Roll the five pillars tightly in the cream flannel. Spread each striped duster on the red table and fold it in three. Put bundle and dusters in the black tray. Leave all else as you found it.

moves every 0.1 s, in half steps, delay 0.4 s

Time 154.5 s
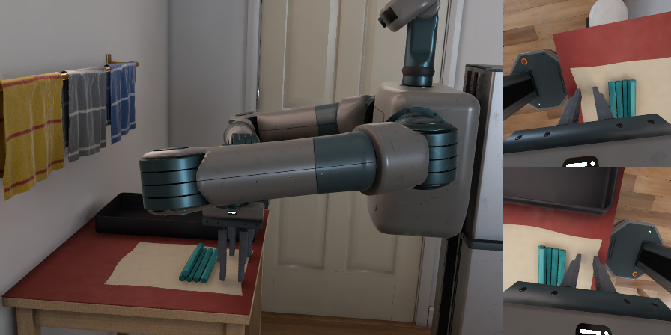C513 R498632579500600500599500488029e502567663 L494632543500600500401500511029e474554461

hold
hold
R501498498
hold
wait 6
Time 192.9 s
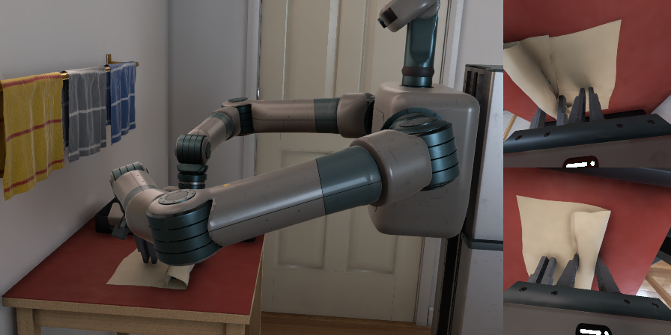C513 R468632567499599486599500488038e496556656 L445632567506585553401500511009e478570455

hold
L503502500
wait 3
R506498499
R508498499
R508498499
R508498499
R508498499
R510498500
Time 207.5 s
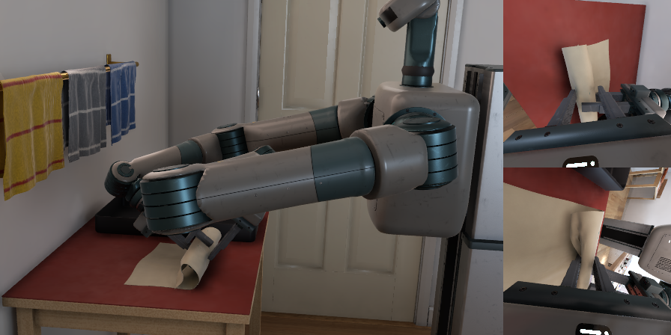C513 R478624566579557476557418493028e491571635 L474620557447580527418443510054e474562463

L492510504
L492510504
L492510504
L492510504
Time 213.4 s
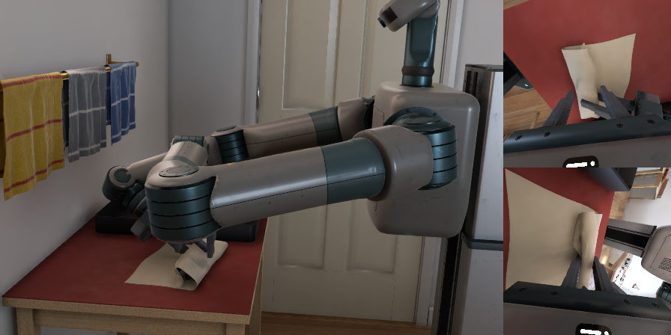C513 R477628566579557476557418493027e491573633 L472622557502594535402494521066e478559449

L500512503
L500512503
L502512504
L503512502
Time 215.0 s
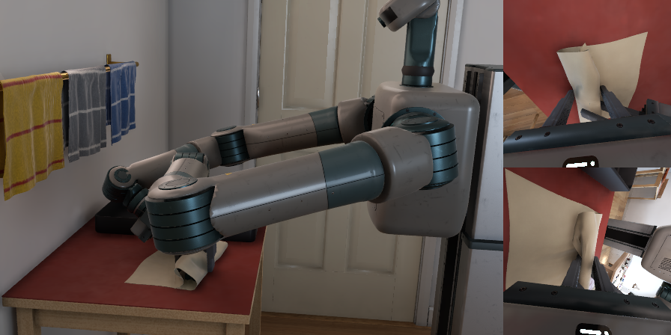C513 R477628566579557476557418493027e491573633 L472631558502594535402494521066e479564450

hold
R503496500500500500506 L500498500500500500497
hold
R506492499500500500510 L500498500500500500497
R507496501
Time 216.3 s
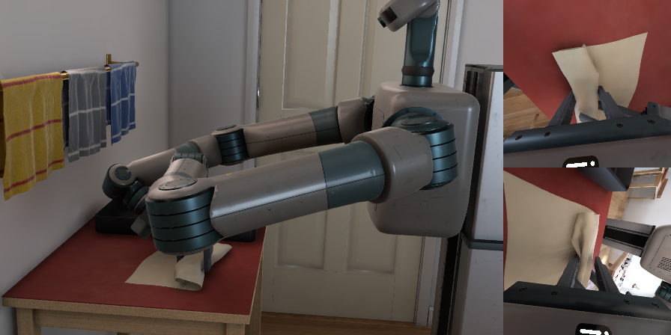C513 R476626567579557476557418493037e491572633 L472631558502594535402495520052e479564450

R482482507 L500498503500500500497
R481482508e490482477 L502498501500500500500
R481484505e491478475
R484486505e492474478
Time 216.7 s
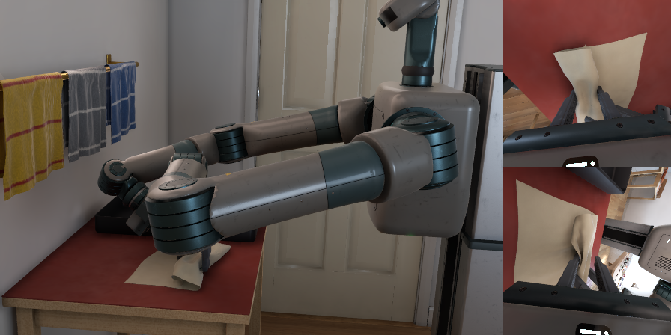C513 R473623568579557476557418493037e490570631 L472631558502594535402494521047e479564450

R488488503499500502497e492480481
R488494503499500504496e492488481
R486498499499502504500e495492481
R478504496498502509497
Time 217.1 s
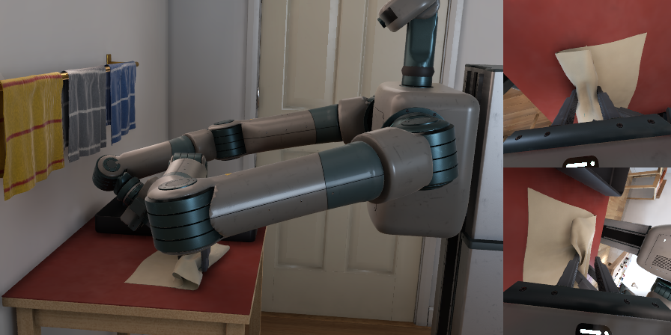C513 R469621569579557476557418493037e488567629 L472631558502594535402495521044e478564450

R471506492499504512500
R466508491497504513497
R465510493499504514500
R466512494499504514497
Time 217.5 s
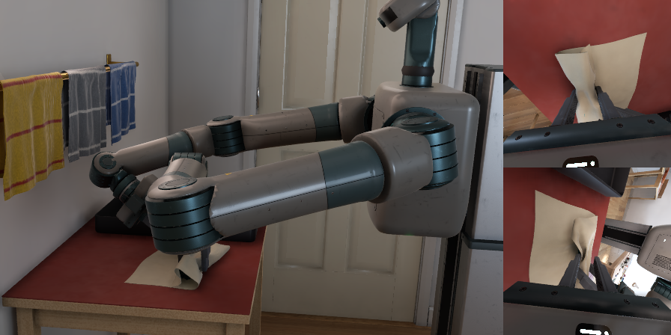C513 R467620569578558476558419493030e488565628 L472631558502594535402494521044e478564450

R469512494497504513500
R471514492497506513497
R472516494497506513500
R476520494496506515497
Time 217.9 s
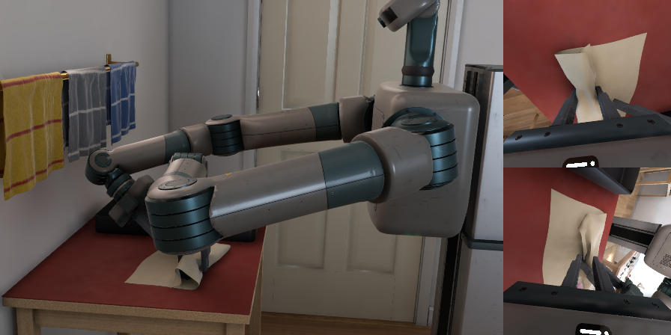C513 R460622567572564473564424492024e487564624 L472631558502594535402495521044e478564450

R480524497496506515500
R488524499495506514497
R493520499497506510500
R497512500498504506497
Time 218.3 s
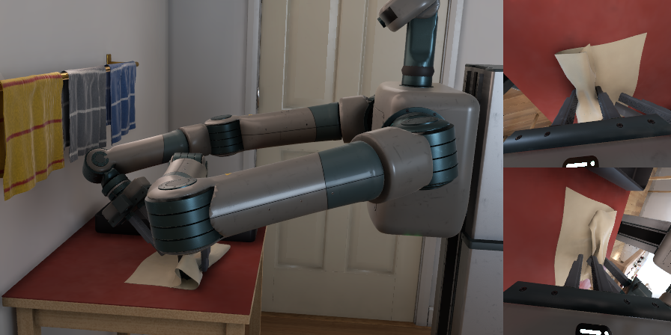C513 R456625566567568470569428492018e487564623 L472631558502594535402495521044e478564450

hold
R503500500499500502497
hold
hold
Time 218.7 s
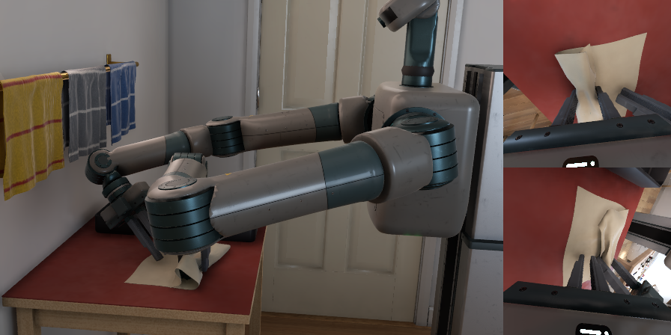C513 R453629566561572467573433491012e487565625 L472631558502594535402495521044e478564450

hold
hold
hold
R502498501500500500503
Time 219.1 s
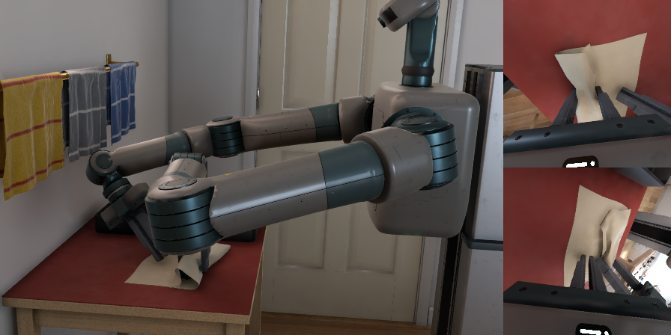C513 R453629566561572466574433491008e487565626 L472631558502594535402495521044e478564450

R502498501500500500503
R503498500500500500503
R504498501500500500497
hold
R503500502498502506500
R504500501495504514503 L502498501500498500500
R506500502492506524500e517490576
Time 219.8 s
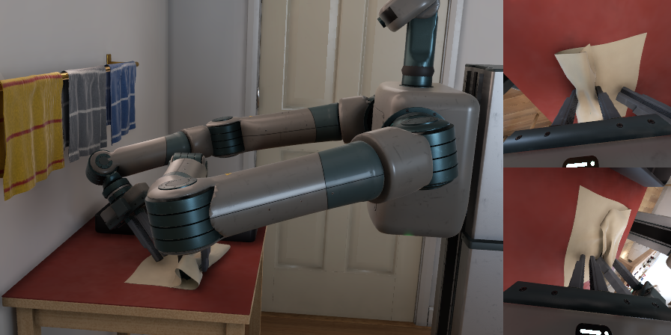C513 R453629566561572466574433491011e487565626 L472631558502594535402495521044e478564450

R509498502488508531500 L502498501500496497497
R510498503485510536500 L502498501500496497508
R510498503483510538500 L502500501500494497500
R509496502483510538500
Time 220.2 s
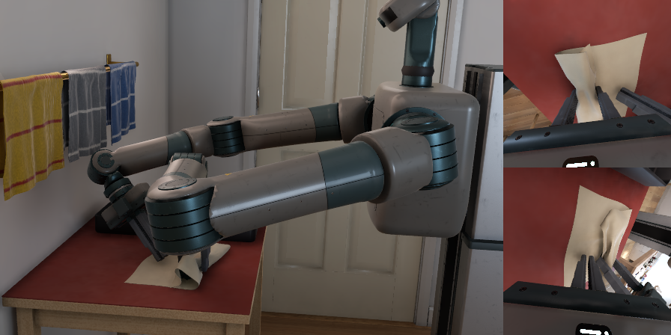C513 R453630566559573465576435491008e488565629 L472631558502594535402495520044e478564450

R509496502483510538505 L500500500498494499500
R507496501483510538500
R507496501482510537500e544506577 L503498500500496497500
R507496501486508532500 L503498500500496497500
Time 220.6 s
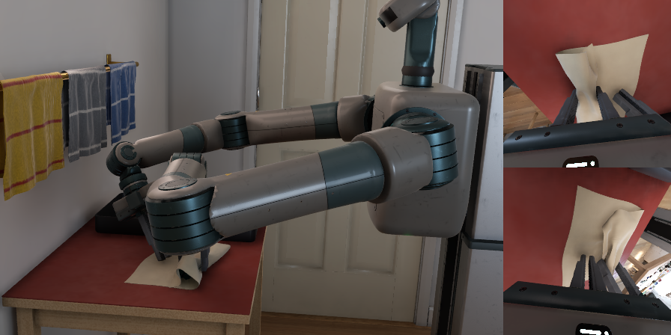C513 R454630566542580457586450491008e493564646 L472631558503594535402496518042e478564450

R506496502489506524500 L503500500500494497497
R504498501493504515497 L500500500500494497496
R503502500495502506496
R503506500 L501498498500496497503
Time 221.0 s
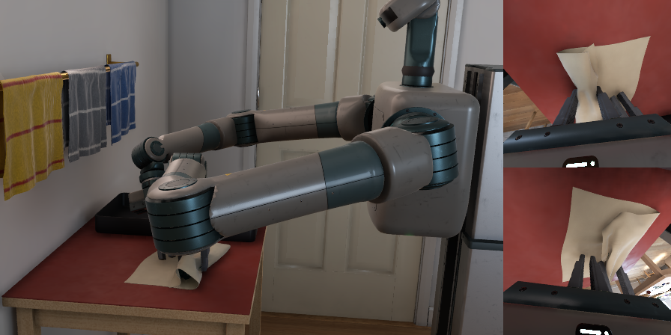C513 R455630566521583448595470490013e500565661 L472631558503594534401497516043e478564451

R503508500
R503506500500500500500
L503498500
hold
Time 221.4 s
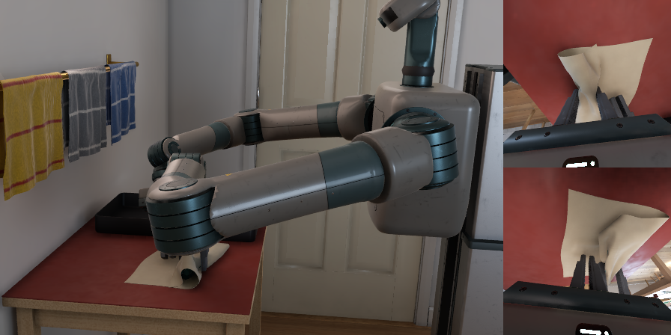C513 R456630566510582444597480488008e505565668 L472631558503594534401499513039e478565451

R501500498500500500505
hold
hold
R503500500500500500497
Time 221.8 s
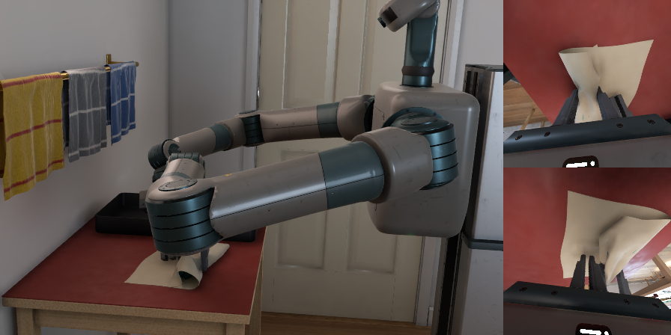C513 R456631566510582443597480488008e505566668 L472631558504594534401500512042e478565451

hold
hold
R500500500
R497500500
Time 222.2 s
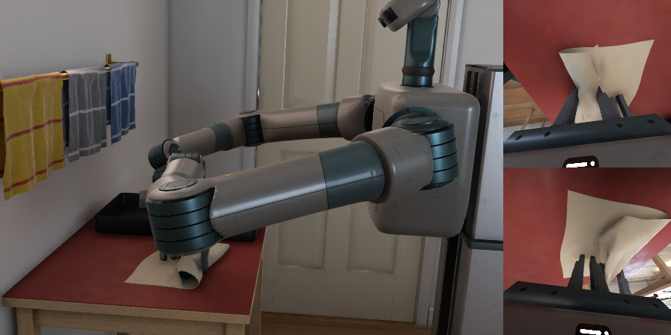C513 R456631566510582443597480488013e505566668 L472631558504594534401500512042e478565451

R493500499
R490500500
R489500501
R489500501
R488500503
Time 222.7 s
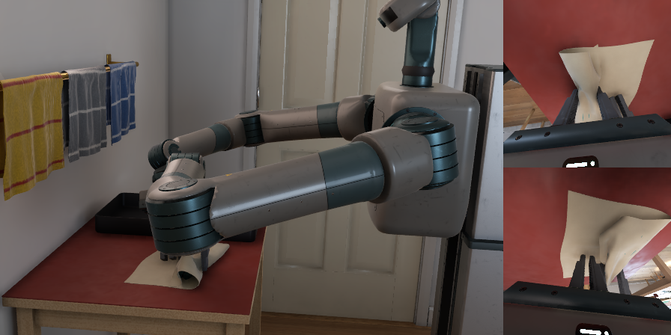C513 R455631566510582443597480488010e505566668 L472631558504594534401500512042e478565451

R488500503
R488500503
R487500500
R487500500
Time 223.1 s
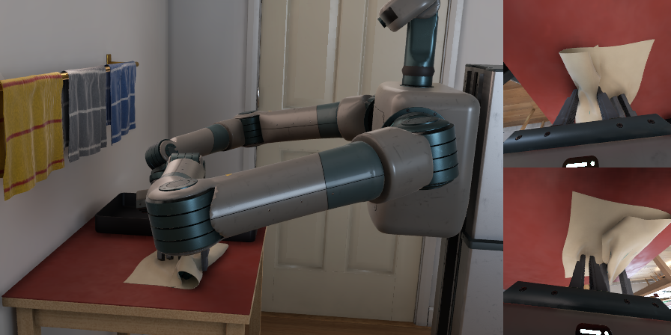C513 R454631567510582443597479488010e504566667 L472631558504594534401500512042e478565451

R487500500
R487500500
R486500502
R486500502
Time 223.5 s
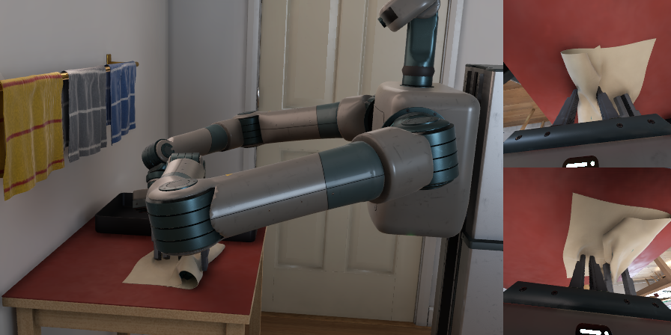C513 R451631567511582443597479488010e504566665 L472631558504594534401500512042e478565451

R488500503502500501500
R490500503
R492500501
R494500501
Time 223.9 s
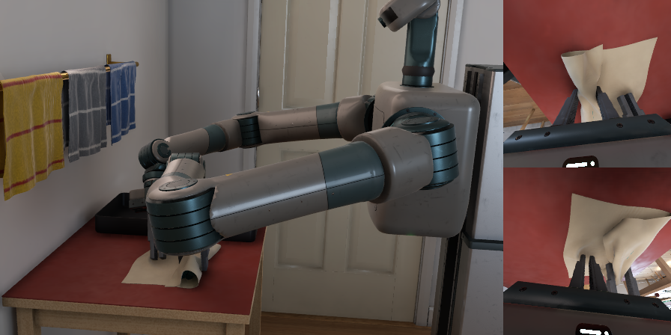C513 R449631567511582443597479488010e503567664 L472631558504594534401500512042e478565451

hold
hold
hold
hold
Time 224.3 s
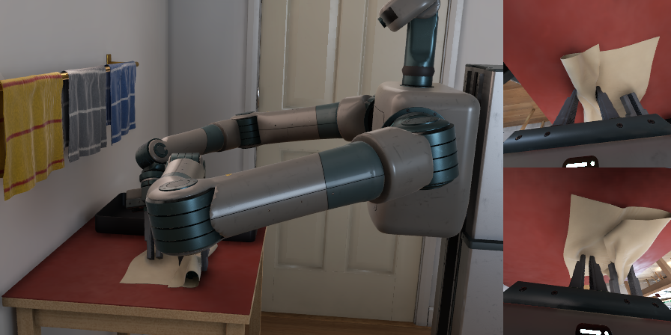C513 R447631567510582443597480488010e502567663 L472631558504594534401500512042e478565451

hold
hold
hold
hold
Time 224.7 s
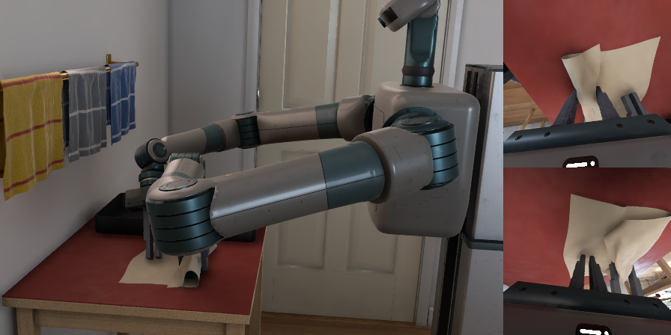C513 R447631567510582444597480488010e502567663 L472631558504594534401500512042e478565451

hold
hold
hold
hold
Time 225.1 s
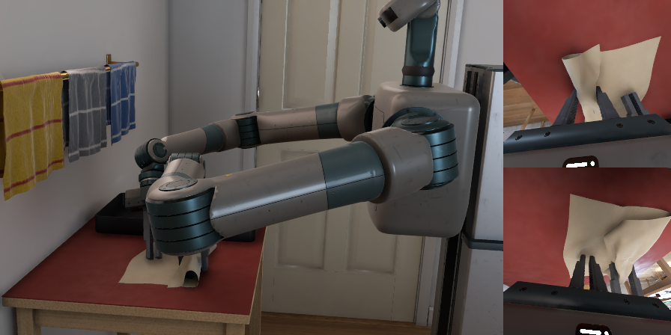C513 R447631567510582444597480488010e502567663 L472631558504594534401500512042e478565451

hold
hold
hold
hold
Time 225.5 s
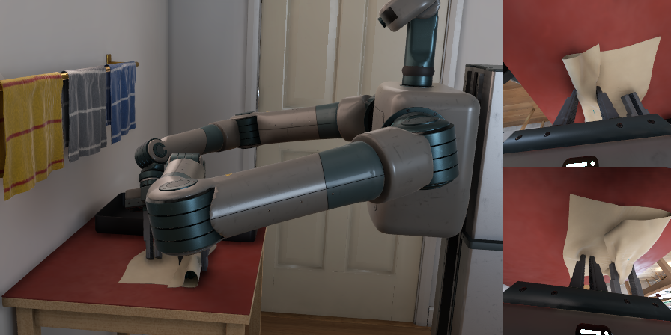C513 R447631567510582444597480488010e502567663 L472631558504594534401500512042e478565451

hold
hold
hold
hold
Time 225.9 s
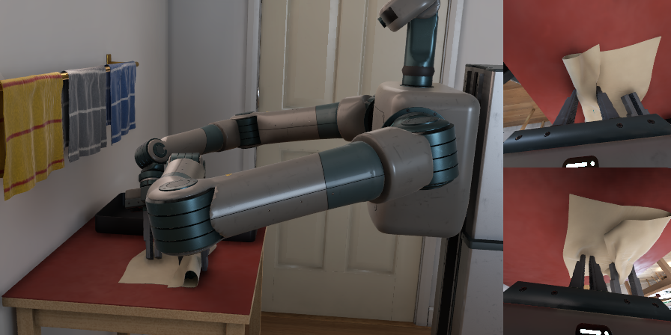C513 R447631567510582444597480488010e502567663 L472631558504594534401500512042e478565451

hold
hold
hold
hold
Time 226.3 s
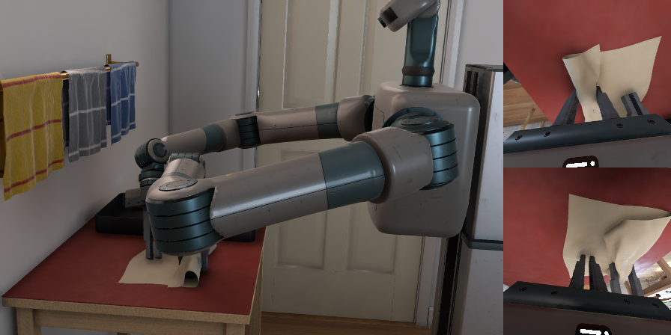C513 R447631567510582444597480488010e502567663 L472631558504594534401500512042e478565451

hold
hold
hold
hold
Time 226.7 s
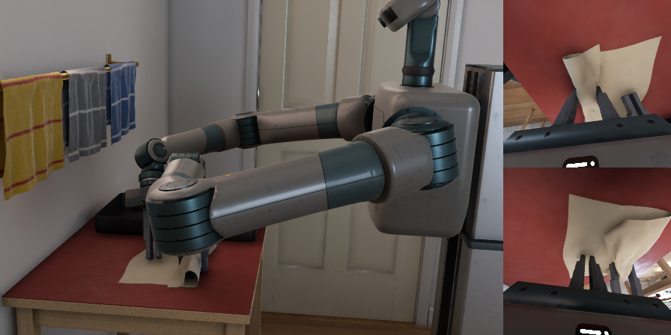C513 R447631567510582444597480488010e502567663 L472631558504594534401500512042e478565451

hold
hold
hold
hold
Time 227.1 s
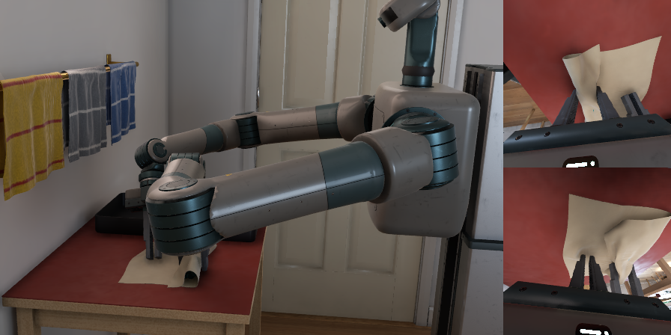C513 R447631567510582444597480488010e502567663 L472631558504594534401500512042e478565451

hold
hold
hold
hold
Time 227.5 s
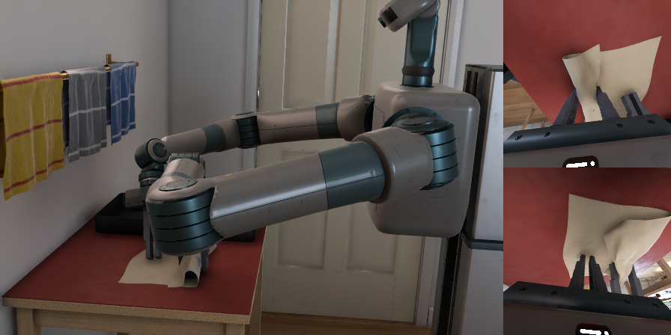C513 R447631567510582444597480488010e502567663 L472631558504594534401500512042e478565451

hold
hold
hold
hold
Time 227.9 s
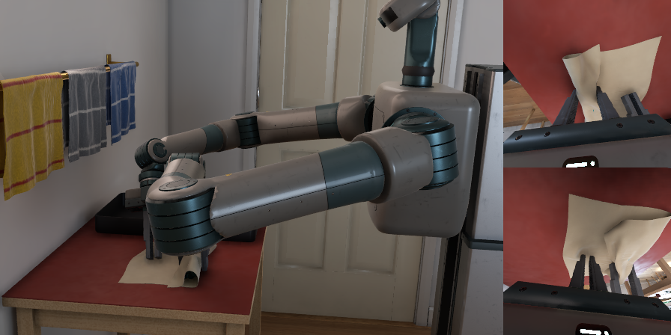C513 R447631567510582444597480488010e502567663 L472631558504594534401500512042e478565451

hold
hold
hold
hold
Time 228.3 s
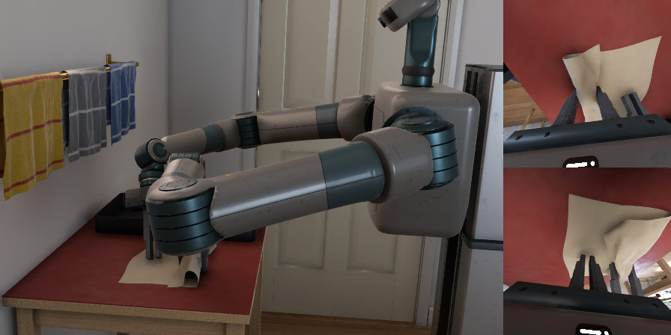C513 R447631567510582444597480488010e502567663 L472631558504594534401500512042e478565451

hold
hold
hold
hold
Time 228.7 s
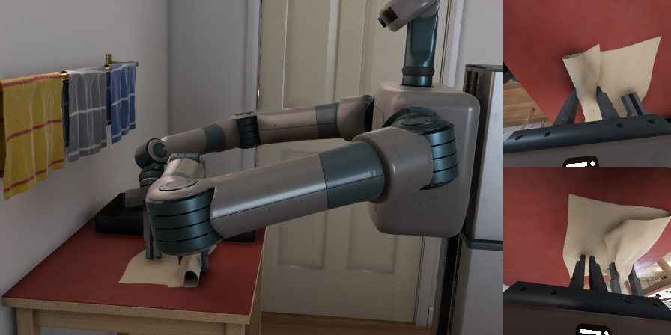C513 R447631567510582444597480488010e502567663 L472631558504594534401500512042e478565451

hold
hold
hold
hold
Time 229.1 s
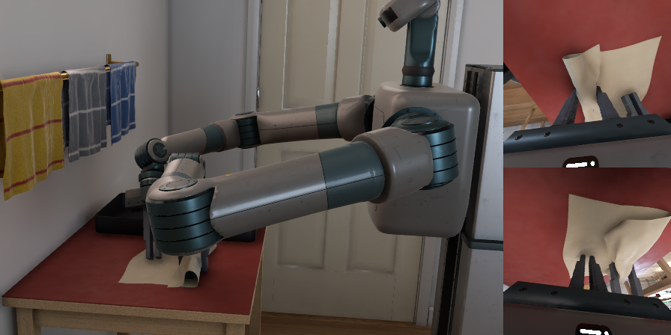C513 R447631567510582444597480488010e502567663 L472631558504594534401500512042e478565451

hold
hold
hold
R502488501500500500505
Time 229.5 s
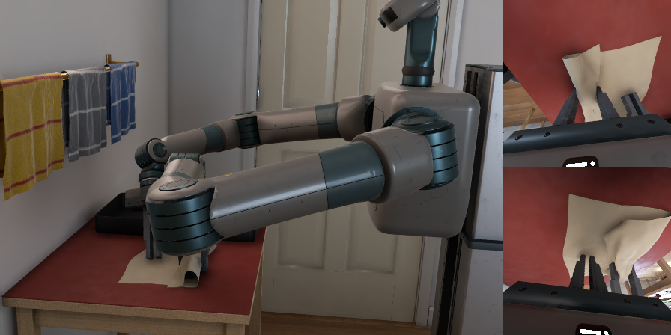C513 R447631567510582444597480488010e502567663 L472631558504594534401500512042e478565451

R502476504500500500517
R508464509504500501500
R517458513508500503518
R530462520518498506500e502452517
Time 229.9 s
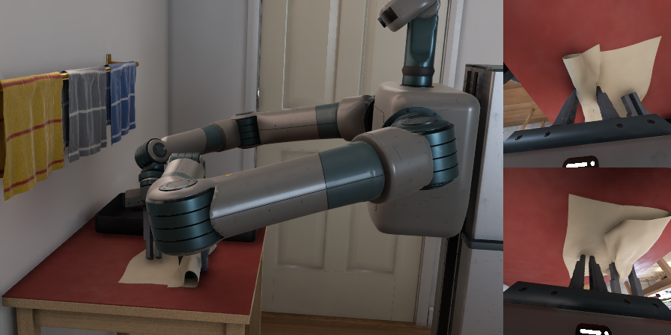C513 R447631567510582444597480488010e502567663 L472631558504594534401500512042e478565451

R540470526524498508519e501442516
R549476528530496510500
R554480532531496509519
R554480532533496510500
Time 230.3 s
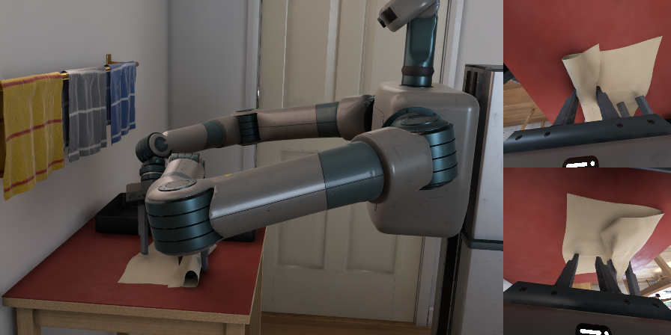C513 R448626569509583446597481488045e503562666 L472631558504594534401500512042e478565451

R555482530533496510512
R553488526533496510500
R551500519533496510505
R543516513528498509500
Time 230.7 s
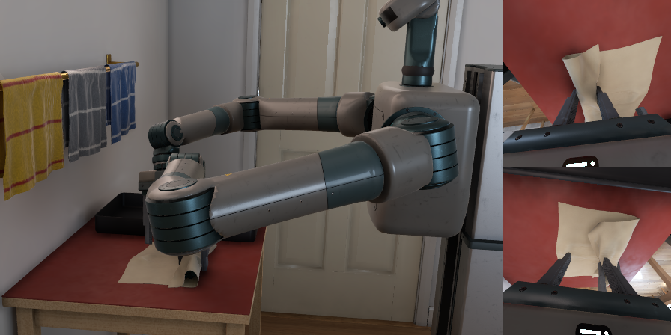C513 R455622573506591458598488487083e503554668 L472631558504594534401500512042e478565451

R535532507522498507500
R523546503515500504500
R513554500
R506548499e495526491
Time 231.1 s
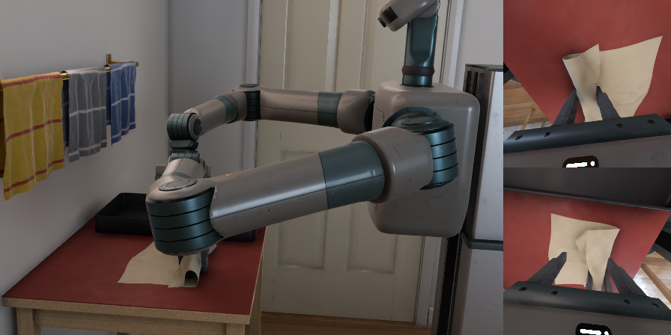C513 R464621578500598478599497487100e502545668 L472631558504594534401500512042e478565451

R503538500500500500497e498520496
R503520500500500500496
R504510501500500500497
R506502499
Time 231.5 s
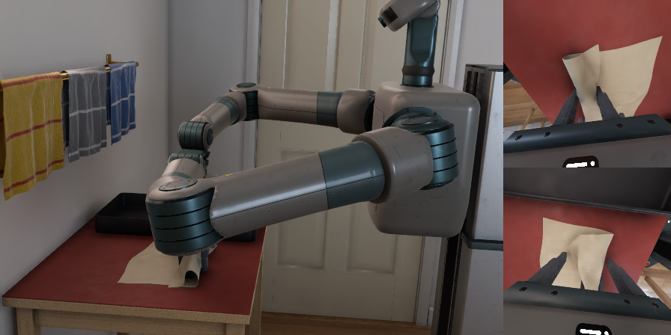C513 R468627578498599486599501487100e501547665 L472631558504594534401500512042e478565451

R508500499500500500497
R511498499
R511498499500500500497
R511498499
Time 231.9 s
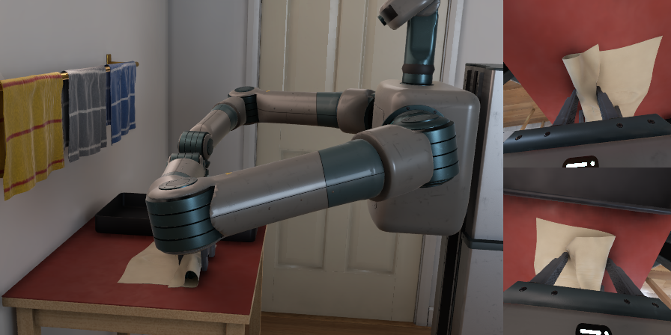C513 R468632578498599486599500487094e501549665 L472631558504594534401500512042e479564451

R511498499500500500497
R511498499
R511498499500500500497
R511498499
